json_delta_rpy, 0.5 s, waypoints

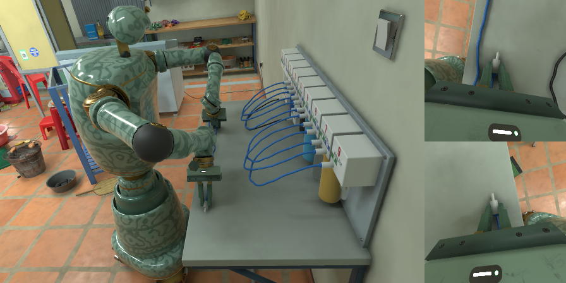R 387 -335 15, -1 -51 -86, -100 1 1, 15. L 396 185 15, 0 51 -86, 100 -2 -1, 15. Base. Camera 521 -984 664, -11 84 -53, 99 7 -11

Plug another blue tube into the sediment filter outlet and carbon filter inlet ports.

{"right": {"position": {"x": 2.0, "y": 4.0, "z": 21.3}, "rotation": {"roll": 0.0, "pitch": 0.0, "yaw": 0.1}, "grip": 0.00}, "left": {"position": {"x": 1.4, "y": -0.3, "z": 20.0}, "rotation": {"roll": -0.2, "pitch": 0.2, "yaw": -0.6}, "grip": 0.00}, "base": {"forward": -0.3, "left": 0.0, "turn_left": 0.0}}
